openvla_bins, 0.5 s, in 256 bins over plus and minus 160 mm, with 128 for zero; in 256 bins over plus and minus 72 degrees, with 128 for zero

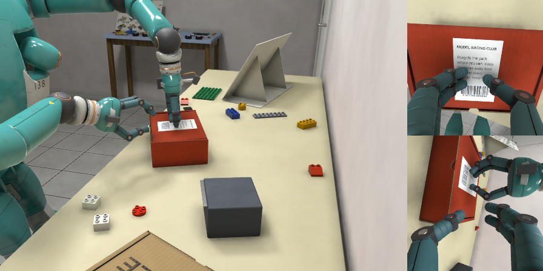R -154 -41 1002, 75 9 66, 28 -94 -19, 31, tips 0 -25 145, 12 23 146, -12 23 147. L -85 -48 1118, 6 90 42, 16 41 -90, 24, tips 0 21 146, 12 -19 146, -12 -20 147. Base. Camera 498, 1 -92 -40

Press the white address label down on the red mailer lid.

128 128 128 128 128 128 64 128 128 128 128 128 128 128 128 128 113 116 120 128 128 128 49 128 128 128 128 128 128 128 128 128 128 128 128
